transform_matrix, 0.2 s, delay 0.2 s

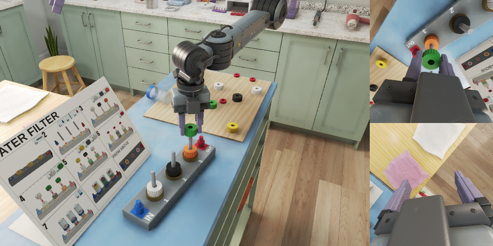R 429 -382 353, 46 -14 -88, -29 -96 0, 94. L 377 280 136, 0 0 -100, 86 -51 0, 37. Base. Camera 839 780 638, -54 -61 -58, -74 67 -1
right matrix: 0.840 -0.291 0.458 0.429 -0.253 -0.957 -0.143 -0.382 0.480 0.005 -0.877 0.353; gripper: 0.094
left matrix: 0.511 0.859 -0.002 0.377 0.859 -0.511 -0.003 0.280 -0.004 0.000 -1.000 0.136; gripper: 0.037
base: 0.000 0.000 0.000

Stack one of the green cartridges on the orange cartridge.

left matrix: 0.511 0.860 -0.002 0.377 0.860 -0.511 -0.003 0.280 -0.003 0.000 -1.000 0.117; gripper: 0.027
